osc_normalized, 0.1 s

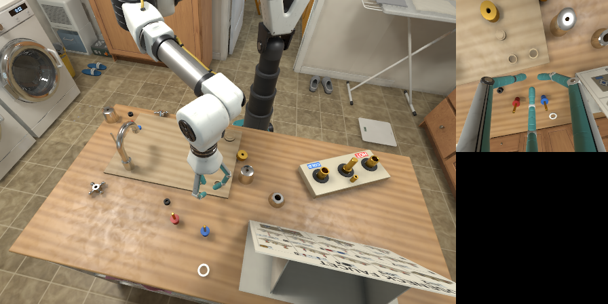R 561 -467 91, -2 2 -100, 96 27 -1, 29, tips 0 -21 200, 18 10 200, -18 10 200. Base. Camera 864 -537 698, -54 23 -81, 32 95 5

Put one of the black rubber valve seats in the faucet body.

[-0.031, -0.139, -0.030, 0.000, 0.000, 0.000, 0.66, 0.000, 0.000, 0.000, 0.000, 0.000, 0.000, 0.000, 0.000, 0.000, 0.000, 0.000, 0.000]
